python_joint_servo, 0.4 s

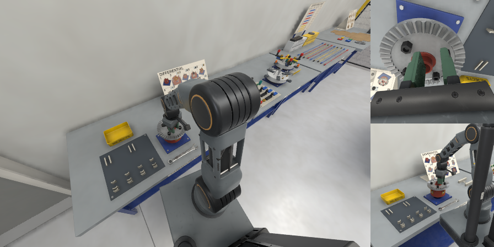R joints -6 9 124 0 47 150, 417 36 1020, 1 0 -100, -58 82 -1, 28. Torso joints 541. Base. Camera 10 137 1564, 58 -25 -77, -39 -92 0
arm.servo_j([-0.100, 0.154, 2.159, 0.001, 0.817, 2.624])
arm.gripper.move(0.028)
torso.move(0.541)
base.move(0.000, 0.000, 0.000)

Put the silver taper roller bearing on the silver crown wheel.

arm.servo_j([0.181, 0.181, 2.150, 0.001, 0.800, 2.306])
